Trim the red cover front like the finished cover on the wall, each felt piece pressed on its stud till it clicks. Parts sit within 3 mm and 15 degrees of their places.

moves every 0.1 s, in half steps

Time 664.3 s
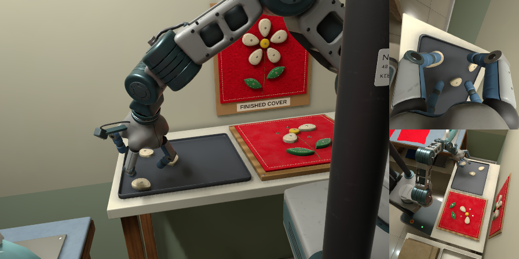C522 R457585427474584548533461586084t500448658i551500657m500551658r449500657e534496390

R460510484500492502500
R479504491
hold
R500500500
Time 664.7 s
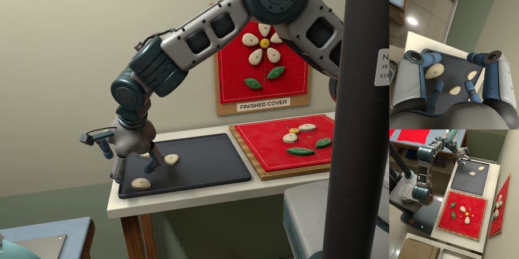C522 R451586425472584547531461587084t500448658i551500657m500551658r449500657e530497390

R502500500500500500500
hold
R500500500
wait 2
R506506503
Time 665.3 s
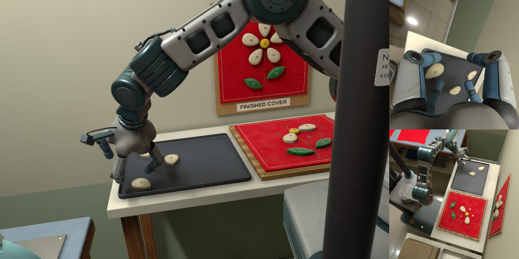C522 R452587425472584547531461587084t500448658i551500657m500551658r449500657e530497390

R511512508
R513516508
R511520506
R508524503
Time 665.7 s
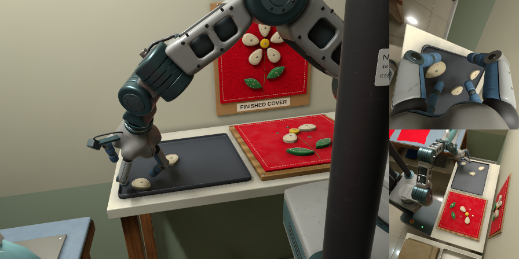C522 R454591426472584547531461587084t500448658i551500657m500551658r449500657e531498390

R502526502
R500526500
R500522500
R502516500r499500500
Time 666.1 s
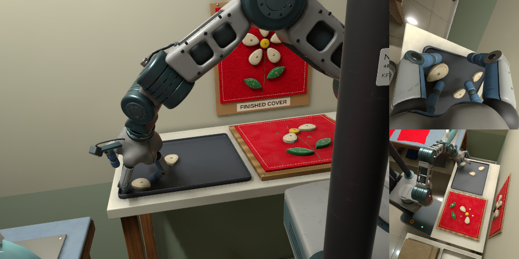C522 R454594426472584547531462587082t500450657i551500657m500551658r450500657e529500390

hold
Rr497500501
Rt500497501r496500501
hold
Rt500496501r495500502
Rt500504501i494500500m500494500r504500501
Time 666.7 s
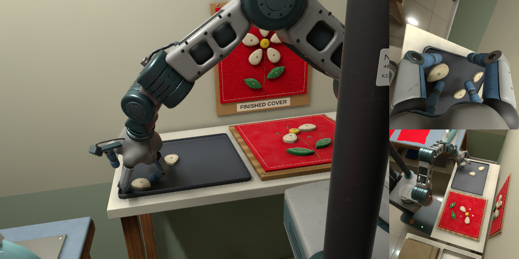C522 R454594426472584546531462587082t500450657i551500657m500551658r451500657e529500391

Rt500511500i488500500m500488500r511500501
R504514503t500511500i488500500m500488500
Rt500502500i496500499m500496499r503500500
Rt500501500i497500499m500497499r502500500
